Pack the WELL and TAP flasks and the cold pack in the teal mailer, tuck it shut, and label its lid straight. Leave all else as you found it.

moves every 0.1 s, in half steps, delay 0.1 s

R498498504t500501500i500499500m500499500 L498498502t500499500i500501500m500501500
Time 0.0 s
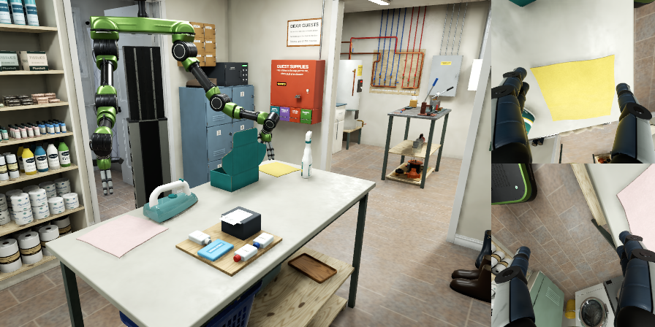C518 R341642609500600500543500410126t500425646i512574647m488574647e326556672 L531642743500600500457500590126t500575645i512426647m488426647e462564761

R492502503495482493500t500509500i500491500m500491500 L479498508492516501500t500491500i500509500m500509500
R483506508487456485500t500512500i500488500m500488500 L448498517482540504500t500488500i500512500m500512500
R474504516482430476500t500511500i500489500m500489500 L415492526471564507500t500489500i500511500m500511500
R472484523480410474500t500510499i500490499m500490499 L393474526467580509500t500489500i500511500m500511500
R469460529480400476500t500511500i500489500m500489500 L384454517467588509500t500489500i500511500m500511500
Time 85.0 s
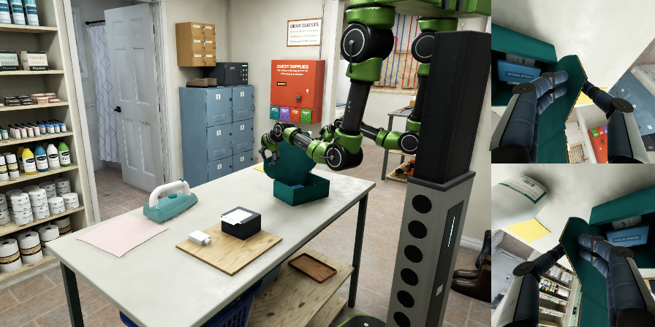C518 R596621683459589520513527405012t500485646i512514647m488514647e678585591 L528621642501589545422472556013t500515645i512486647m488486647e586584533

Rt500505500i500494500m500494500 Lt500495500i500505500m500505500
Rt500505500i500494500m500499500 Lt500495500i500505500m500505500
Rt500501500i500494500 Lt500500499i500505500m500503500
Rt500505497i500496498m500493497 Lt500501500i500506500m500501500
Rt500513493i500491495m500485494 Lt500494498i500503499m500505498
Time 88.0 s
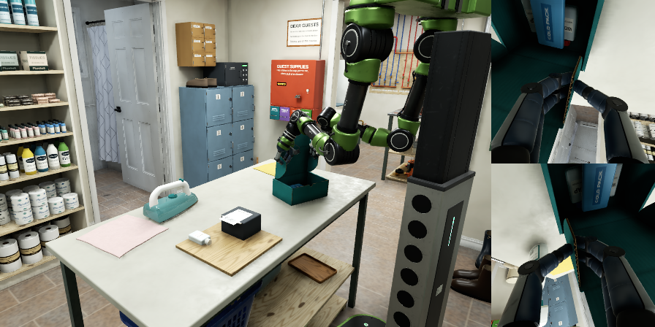C518 R591623665461589525416477451000t500493643i512506646m488507646e669584595 L546623638496589545418523448000t500507643i512494645m488492646e587583540

R520530462525500529500 L526528464537500512500
R526534460531494529500i500482490 L524534460541506516500t500483492i500518491m500518491
R528540460535490529500 L522538458542510518500
R526544462538488528500 L520542460542510520500
R524548464540488528500 L520548464542510522500
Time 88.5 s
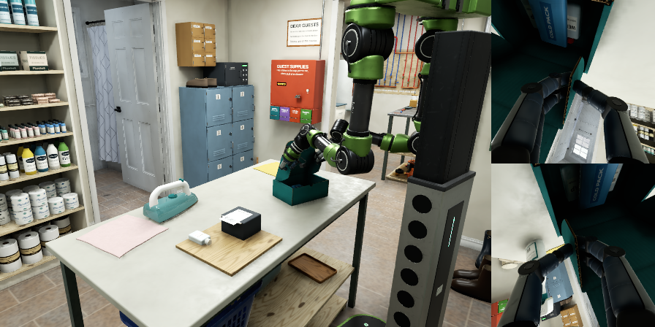C518 R595629659445572541422472444000t500493643i512506646m488507646e688584584 L550629631490573568414528457000t500507643i512494646m488492646e593585518

R523552468540488528500 L517550465542510524500
R521556470538488526500 L515554467542510524500
R521552474536486520500t500516492i500481490m500483491 L511550471534514525500
R520544482533480509500 L506542474524520526500i500519489m500518490
R517530488526480500500 L502528480512520525500
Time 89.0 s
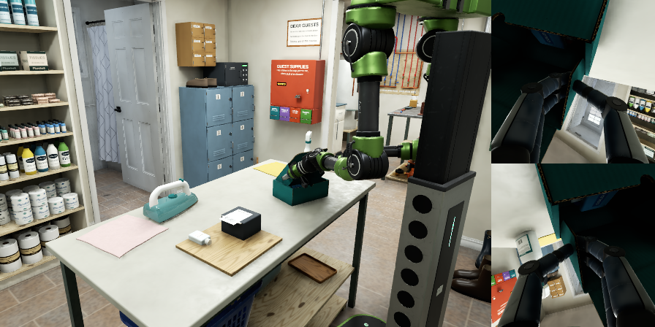C518 R598638654431550552431478431000t500493643i512506646m488507646e700582579 L553639626485551585407522471000t500507643i512493646m488492646e596583503

R513518493516484496500 L501516488
hold
hold
L500500498500502500500
Rt500516493i500480489 Lt500484493i500520489
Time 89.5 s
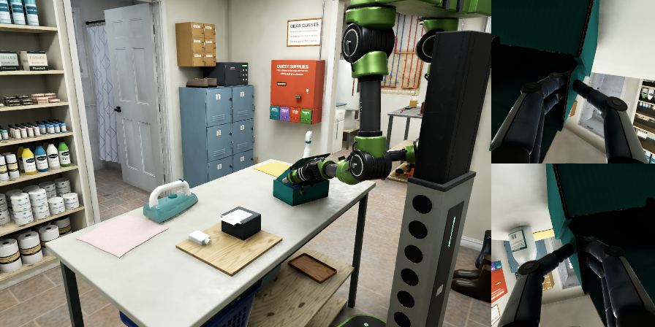C518 R600640654428547552436484425000t500493643i512507646m488507646e702581578 L553641625487548587404516477000t500507643i512493646m488493646e597582502

L500500498
hold
Rt500512495i500484492m500487493 Lt500485493i500521488
Rt500504498i500494497m500495498
Rt500499500i500501500m500501500
Rt500498500i500502500m500502500
R500502498500500500500t500497500i500503500m500503500
Rt500496500i500503499m500503499
Rt500485501i500514499m500513500
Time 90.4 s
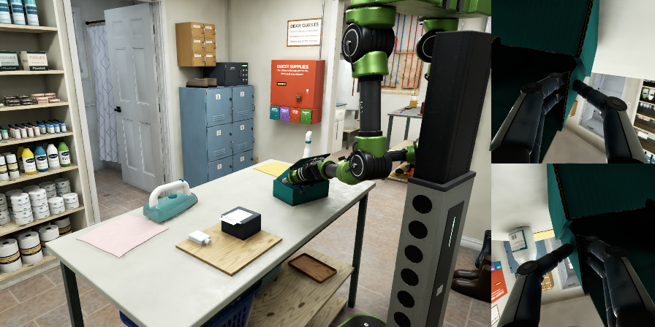C518 R600641653428547551436484425003t500490643i512510647m488510647e702581578 L553641625487548587404516477000t500506643i512493646m488493646e597582502

Rt500484502i500516500m500515500
Ri500513500
Li500522487
hold
Rt500499500
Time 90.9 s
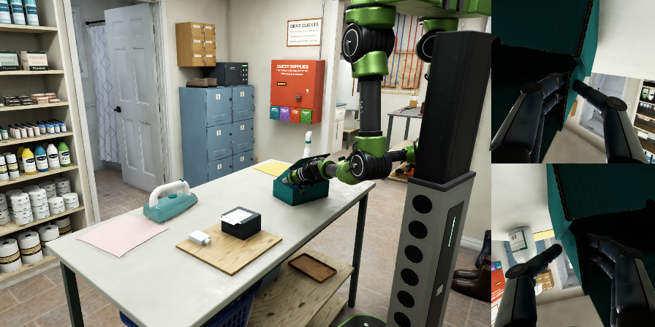C518 R600641653428547551436484425035t500474645i512526646m488525646e702581578 L553641625487548587404516477000t500506643i512493646m488493646e597582502

R502496496
R511484485t500499500
R523470474
R533460467
R540456464500498498500 Lt500486494i500522486
R544454462503492492500
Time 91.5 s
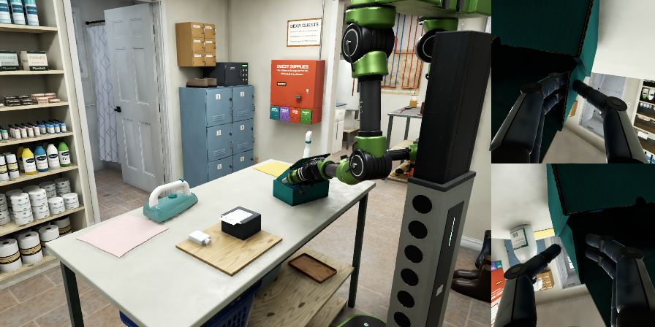C518 R603636650428547551436484425036t500473645i512526646m488526646e709579577 L553641625487548587404516477000t500506643i512493646m488493646e597582502

R545448454510482481500
R534440437520464462500
R520430420531448447500
R503418410540438438500
R491410409548436436500
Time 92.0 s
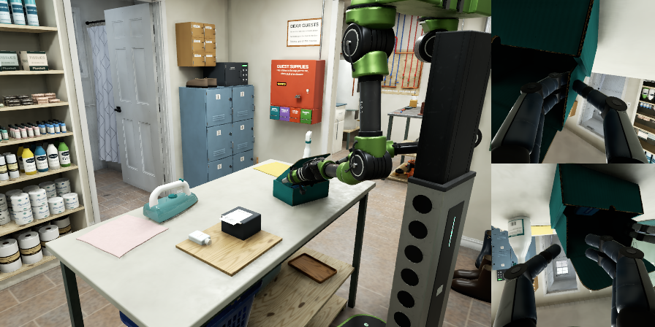C518 R610625637430558542452506412036t500473645i512526646m488526646e723574579 L553641625487547587404516477000t500507643i512493646m488493646e597582502

R472406413556438439500
R454410417562442442500
R426422429566450442500
R407440443570458440500 Lt500486494i500523485
R392464474570470436500
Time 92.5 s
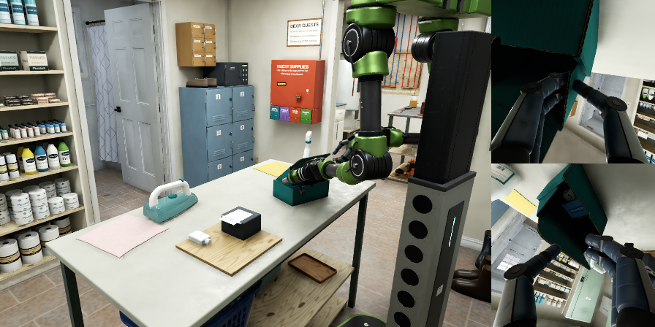C518 R602607621442569543503554416036t500473645i512526646m488526646e717577595 L553641625487548587404516477000t500507643i512493646m488493646e597582502

R391486506568480436500
R413506528551490453500
R442520535529496471500
R469528535
R481532532
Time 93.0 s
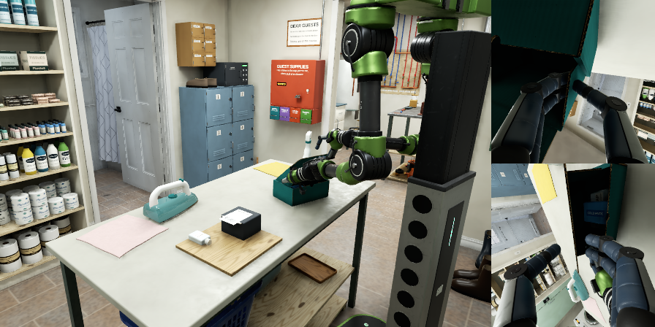C518 R584606623461567563534574442036t500473645i512526646m488526646e697583591 L552641625487547587404516477000t500507643i512493646m488493646e597582502

R483532533
R483532531
R488522521
hold
Lt500487495i500524485
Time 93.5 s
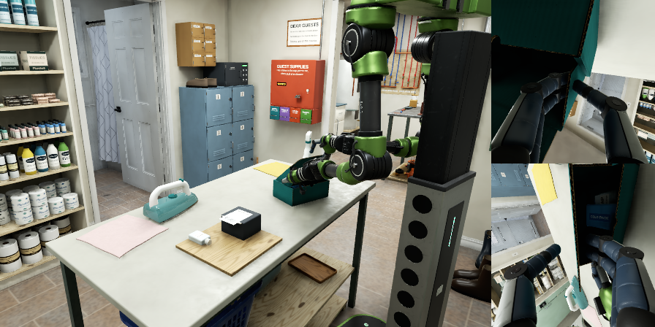C518 R581612629461567563535574443036t500473645i512526646m488526646e694584589 L552641625487547587404516477000t500507644i512493646m488493646e597582502

hold
hold
Rt500504500i500496500m500495500 Lt500493497i500513493m500509495
Lt500499500i500500501m500500501
R500500498t500504500i500496500 Lt500501500i500498500m500499500
Rt500504500i500496500m500495500 Lt500503500i500498500m500498500
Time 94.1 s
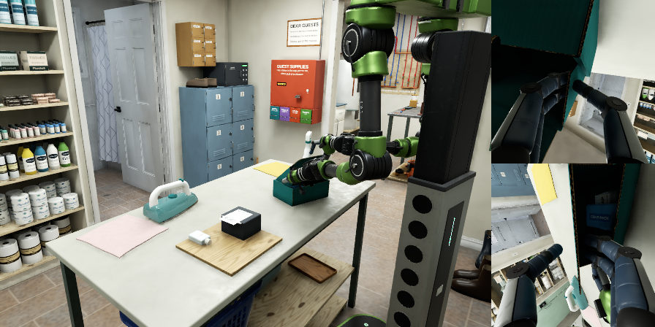C518 R581612629461567563535574443028t500477645i512523646m488521646e695583589 L552641624487548587404516477000t500508644i512491647m488491647e597582501

Rt500504500i500496500 Lt500504500i500497499m500497499
Rt500504500i500496500m500495500 Lt500509500i500492499m500492499
Rt500499500i500496500m500495500 Lt500510501i500492500
Rt500499500i500496500m500495500 Lt500507501m500494500
Ri500496500m500495500 Lt500503501
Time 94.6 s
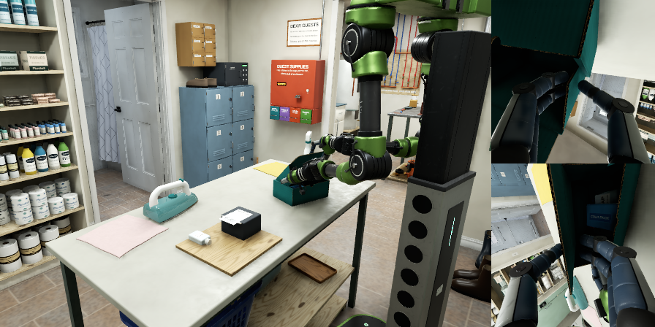C518 R581612629461567563535574443020t500479645i512517646m488515646e694584589 L553641625487548587404516477018t500518645i512483646m488483646e597582502

Ri500496500m500495500 Lm500499501
Ri500496500m500495500
Ri500496500m500495500
Ri500496500m500495500
Ri500496500m500495500
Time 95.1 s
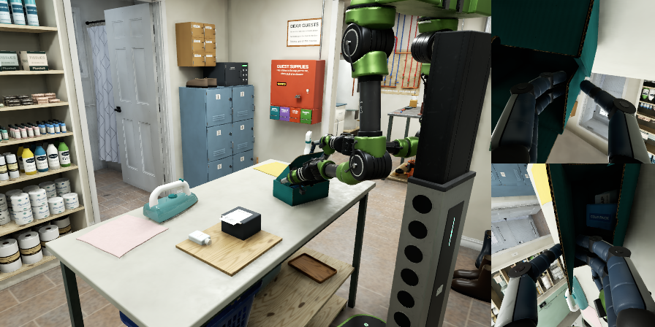C518 R581613629461567563535574443014t500478645i512511646m488508647e694584589 L553641625487548587404516477020t500519645i512482647m488482647e597582502

Ri500495500
Ri500495500
Ri500495500
Rt500504499i500499499m500497499
Rt500511496i500494496m500492496
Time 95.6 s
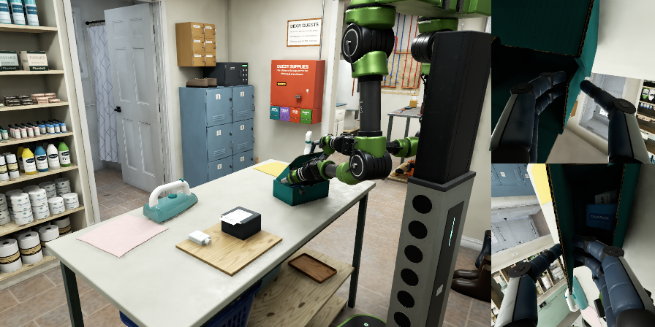C518 R581612629461567563535574443009t500479645i512505646m488504646e694584589 L553641625487548587404516477020t500519645i512482647m488482647e597582502

Rt500519492i500488493m500486493
Rt500522490i500485492m500484491
Rt500518492i500489495
Rm500485492 L507490491
L512476475
L516462457
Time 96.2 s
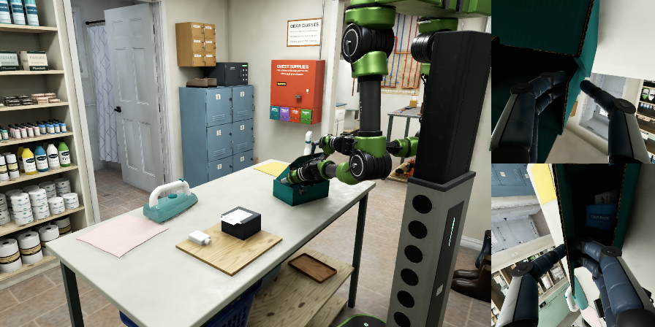C518 R581613629461567563535574443000t500485643i512500643m488500644e694584589 L553640624487548587404516477020t500519645i512482647m488482647e598582500

L515454447
L499454446498500500500
L474462451492500499500
R502498500504500502500 L447472467484502496500
R502498500509500507500 L423480487476506496500
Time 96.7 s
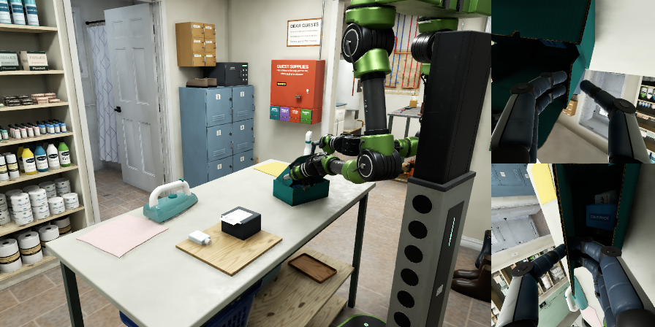C518 R581613629461567563535574443000t500485643i512500643m488500644e694584589 L552632614488550586404516477020t500519645i512482647m488482647e603579492

R500498500515500509500 L407482511470512497500
R500498500515500509500 L396484532468520499500
R500498500515500509500 L394486558466530499500
R500500498513500509500 L400492583464540499500
R502500498513500509500 L416496606462548496500
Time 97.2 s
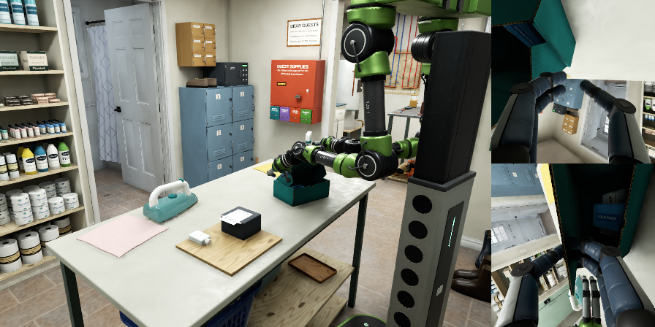C518 R580612630457559569531581450000t500485643i512500643m488500644e695583590 L533630619499567574402514486020t500519645i512482647m488482647e598584513

R502500498513500507500 L440502625464552497500
R502500498513500507500 L469506634466552495500
R502500498513500507500 L499512639471552493500
R502500498513500509500 L527518635475550492500
R502500498513500509500 L550524629479548490500
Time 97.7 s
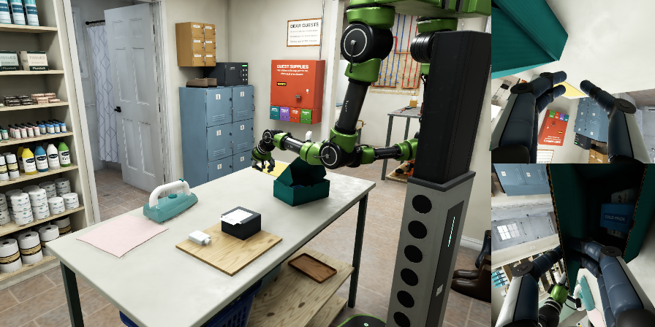C518 R580612630455550574526587458000t500485643i512500643m488500644e695583590 L524632645525582552403518518020t500519645i512482647m488482647e576580545

R502500498513500509500 L569532617483544488500
R502498498513500507500 L584540604487542489500
R502498498513500507500 L596548588491536487500
R502498498513500507500 L602554572495532489500
R502500498513500509500 L592552549497524490500
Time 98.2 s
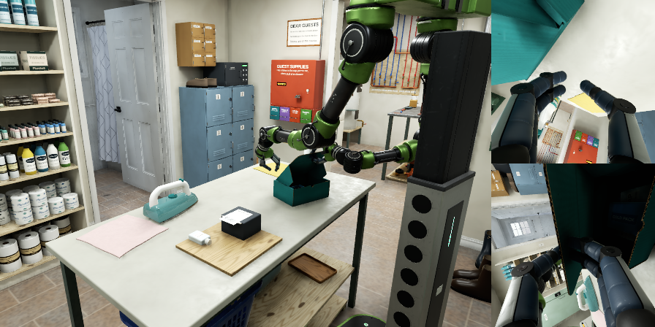C518 R580612630452541578522591466000t500484644i512500643m488499644e694584590 L540640668545583532415529544020t500519645i512482647m488482647e569569569

R502500498513500509500 L570546527
R502500498517500512500 L548538507500506498500
R500500500523500514500 L534534497
R498498504530502519500 L525526494
R495498506536502522500
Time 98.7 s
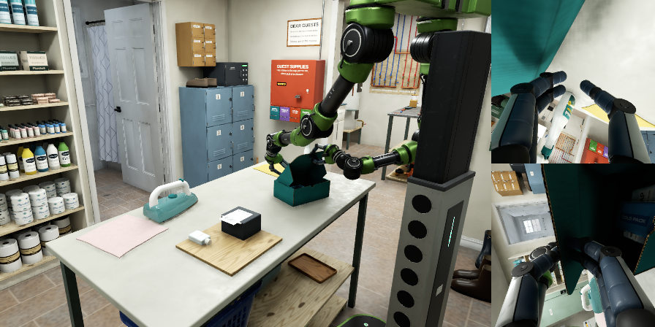C518 R580612630449528582515596476000t500483644i512500643m488500644e691584590 L552649672550582527420532551020t500519645i512482647m488482647e570565574

R495500508538500524500t500520490i500491495 L506506497
R493506507538500524500
R495514506532498519500
R498520500
R502526496511500507500
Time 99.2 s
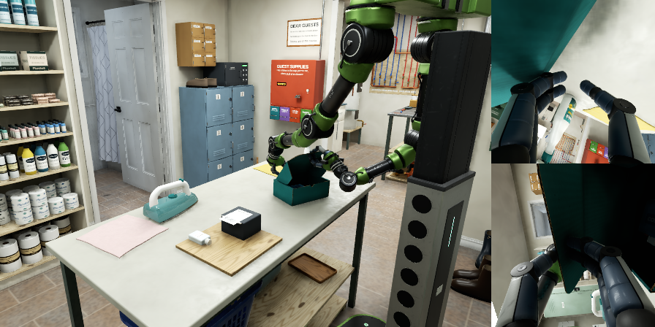C518 R579613632447500585500600500000t500482645i512499643m488500644e681585588 L554651672550582527420532551019t500519645i512483646m488482647e570565574

R503532494t500522489i500492496m500486493
R502536496
R500538498500500500500
R500540502 Li500497501
R497540506 Li500496501
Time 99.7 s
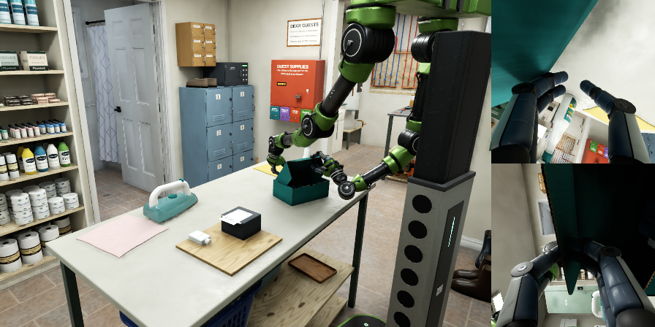C518 R580619631447496585498600504000t500484643i512499642m488499644e674584588 L554651672550582527420532551019t500519645i512484646m488482647e570565575

R497540508
R497538508 Li500496501
R497538506t500518492i500491496m500485492 Li500496501
R497538506 Li500496501
R500532504 Li500496501
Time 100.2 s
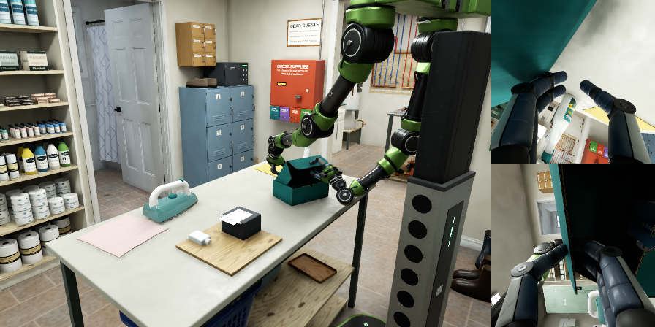C518 R579627632447495585497600504000t500486642i512501644m488500645e666584588 L553651672550582527420532550019t500519645i512483647m488482647e570565575

Rt500517493i500489494m500484490
Li500495501
hold
hold
R502498498494500495500t500508497i500494497m500491495
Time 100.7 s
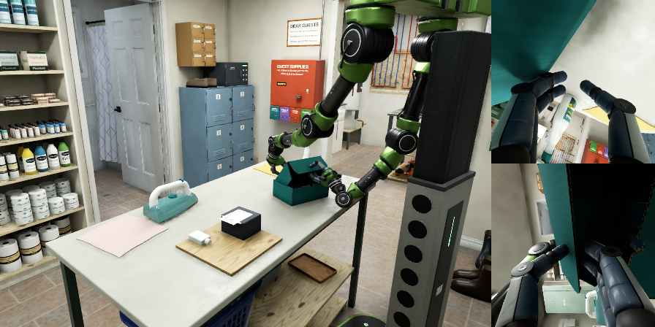C518 R579629632447495585497600504000t500486642i512501644m488501646e663583588 L553651672550582527420532550020t500519645i512483647m488482647e570565575

R502490496491498493500t500499500i500499500m500499500
R505482492487496493500i500501500m500501500
R505478490487494493500t500498500i500503500m500503500
R505474488485494493500t500497500i500504499m500504499 Li500495500
R507474487481492490500t500491501i500513501m500512500
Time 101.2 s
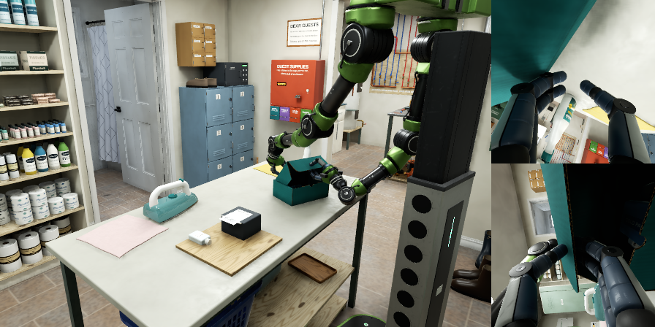C518 R579627631445504584502600496004t500482643i512504644m488503646e675585588 L553651672550582527420532550020t500519645i512483647m488482647e570565575

R512468483471490485500t500478502i500521501m500521500
R516466477462488480500t500466501i500527502m500527501
R518460476452486477500t500467500i500524501m500523501 Li500496501
R519454474446484475500t500487500m500517500
R514448477440486472500t500504501 Li500498501
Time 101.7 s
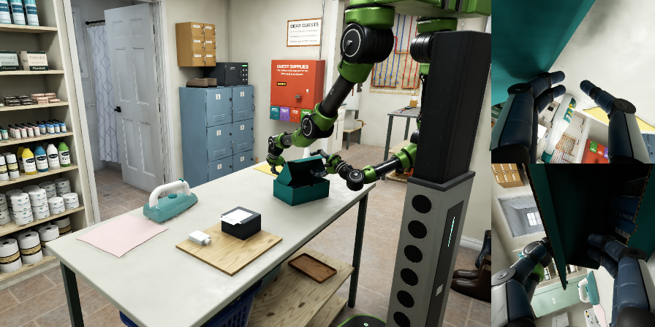C518 R582621627442534574517594469071t500446644i512534646m488533647e696583590 L553651672550582527420533550021t500519645i512479647m488482647e570565574

R509442485439488470500t500512501m500505500 Li500499501
R501438494437494468500t500511500i500502500 Li500500501
R496438504437496468500t500508500
R489442513437498466500 Li500501500
R482452522437498466500
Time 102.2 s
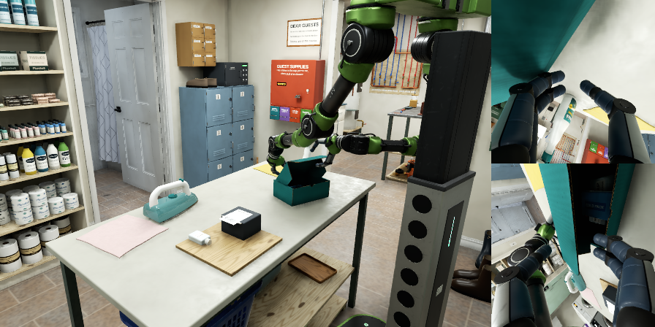C518 R583610626452574546537565434061t500460645i512538646m488538647e702582588 L554651672550582527420532550021t500519645i512480647m488482647e570565575

R477464534439498466500 Li500502500
R472474542441498466500
R470488545447498469500 Li500502500
R469500547452496473500 Li500501499
R472514546464498478500
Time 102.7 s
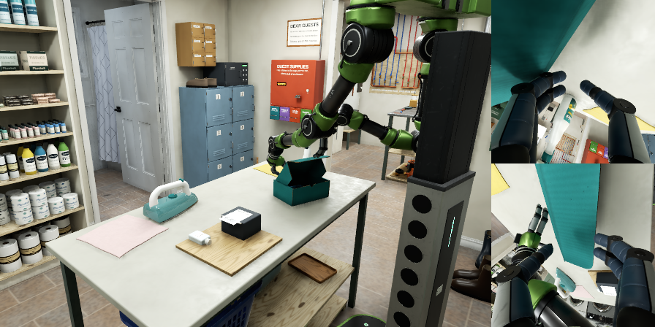C518 R577606634471595511548524416060t500461645i512538646m488538647e680585588 L554651672550582527420532550020t500519645i512482647m488482647e570565574

R476526544471498483500
R480536538481500488500
R483540531487500493500
R490542519490500495500
R495540508
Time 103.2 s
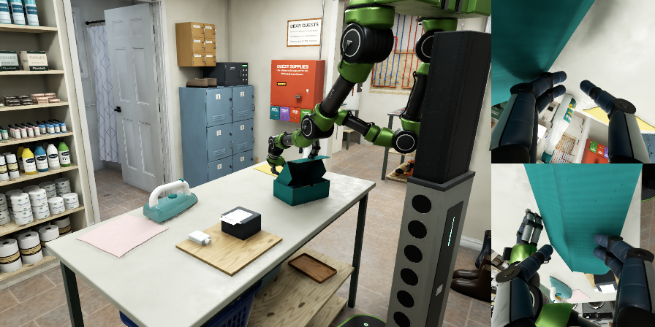C518 R573613642480598496550507414060t500461645i512538646m488538647e668584594 L554651672550582527420532550020t500519645i512482646m488482647e570565574

R502542498
R505540494
R505542492i500498501
R505540494504500502500
R502542496508500505500i500496501
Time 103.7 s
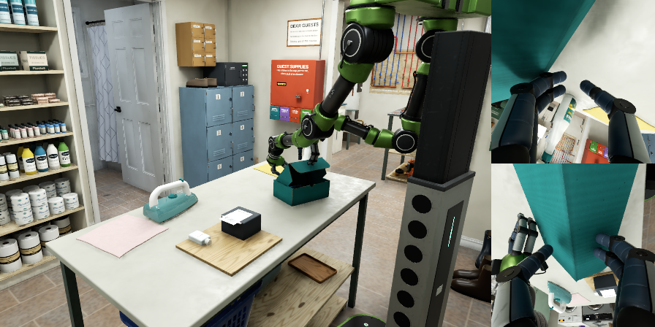C518 R573621641481598494550505414062t500461645i512542647m488538647e670584593 L554651672550582527420532551020t500519645i512482646m488482647e570565574

R500540498510500505500i500494500
R500542500513500507500i500493500
R500542500515500509500i500492500
R500542502515500509500i500491499
R500542502513500509500i500490499
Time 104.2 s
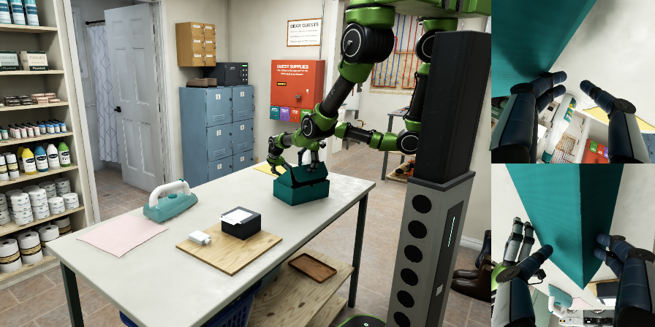C518 R573629641476597502549514414062t500461645i512541647m488539647e674584591 L554651672550582527420532551020t500519645i512483646m488482647e570565574

R500542500513500507500
R502542496513500507500i500491500m500499500
R505540490513500507500 Li500498501
R507538489511500507500i500492500
R505526490
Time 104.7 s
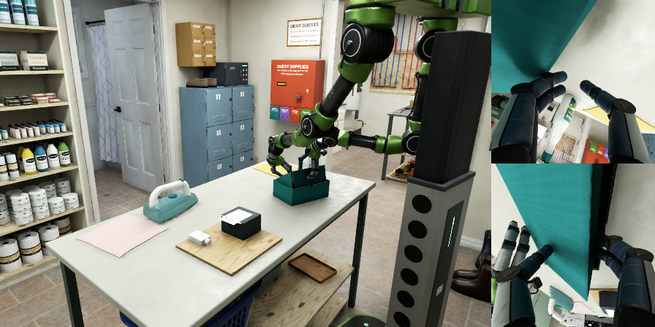C518 R574638640472596510548523415060t500461645i512537647m488538647e679585589 L553651672550582527420532550020t500519645i512483647m488482647e570565575

hold
hold
hold
Ri500494500 Li500497501
hold
R505506494494500497500t500501501 L492490497t500508500i500489500m500492500
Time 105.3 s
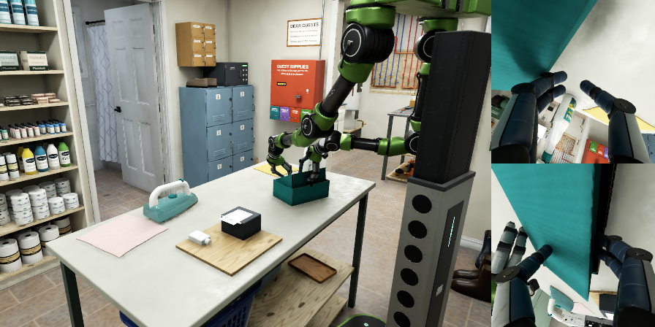C518 R574639640471595512548525416061t500460645i512538647m488538647e680585588 L554651672550582527420533550020t500519645i512483647m488482647e570565575

R513510489489500493500i500494499 L478474498i500487500
R517514488479500488500 L457458488500496496500i500487500m500494500
R515518489470500481500t500503500 L440450472499490492500i500496500
R511518495464500478500i500496499m500498499 L429452449495484487500i500502500
R506518499460500476500t500508499i500496500m500495500 L421456424494476483500i500504500
